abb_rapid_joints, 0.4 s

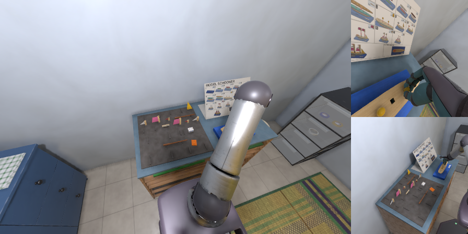R joints 45 50 -11 90 77 1 -65, 449 -495 101, 3 -6 -100, 50 -86 6, 4, tips 15 36 124, 24 57 126, 6 54 125, -10 43 55, -22 42 51. Torso joints 726. Base. Head -16 47. Camera 36 131 812, 64 -19 -74, -27 -96 0
MoveAbsJ [44.8,49.9,-10.9,89.9,76.8,1.2,-65.1], vmax, fine, tool0;
g_MoveTo 4.3;
Set_thumb [14.9,36.1,124.4];
Set_index [24.5,56.5,125.6];
Set_middle [5.8,54.4,124.8];
Set_ring [-9.8,42.8,55.5];
Set_little [-21.9,42.1,50.6];
Set_torso [725.6];
Set_base [0.0,0.0,0.0];
Set_head [-15.9,47.4];

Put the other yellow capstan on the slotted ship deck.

MoveAbsJ [61.3,49.8,12.5,92.5,55.7,-13.3,-56.9], vmax, fine, tool0;
g_MoveTo 0.0;
Set_thumb [16.0,47.6,120.4];
Set_index [22.6,48.6,122.7];
Set_middle [5.7,50.4,123.4];
Set_ring [-10.0,42.6,55.6];
Set_little [-21.6,42.1,50.6];
Set_torso [724.8];
